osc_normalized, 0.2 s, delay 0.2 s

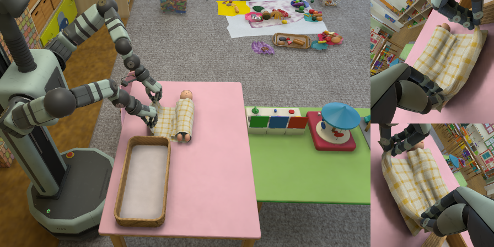R 493 -45 74, 1 0 -100, 94 33 1, 0, tips 11 31 104, 17 40 105, 3 40 105, -11 38 102. L 494 97 71, 1 0 -100, -94 35 -1, 0, tips 12 -31 104, 18 -41 105, 4 -40 105, -11 -38 103. Base. Camera 709 -958 1057, -5 68 -73, 100 6 -1

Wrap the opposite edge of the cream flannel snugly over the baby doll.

[0.199, 0.004, 0.135, 0.000, 0.000, 0.000, 1.00, 0.000, 0.000, 0.000, 0.000, 0.000, 0.000, 0.000, 0.000, 0.000, 0.000, 0.000, 0.000, 0.184, 0.007, 0.136, 0.000, 0.000, 0.000, 1.00, 0.000, 0.000, 0.000, 0.000, 0.000, 0.000, 0.000, 0.000, 0.000, 0.000, 0.000, 0.000, 0.000, 0.000, 0.000]
